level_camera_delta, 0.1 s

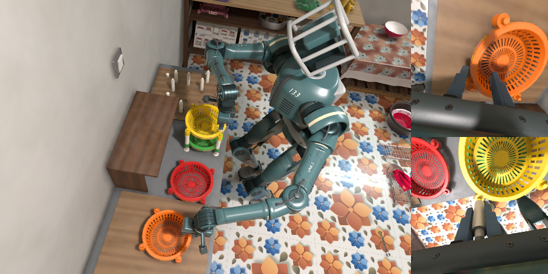R 146 963 710, 0 100 2, 13 -2 99, 19. L 28 1113 281, -23 97 2, -97 -23 9, 40. Base. Camera 1219, 7 83 55, 100 -8 0

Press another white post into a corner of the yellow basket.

R500501499500500500481 L500500500 B500500500
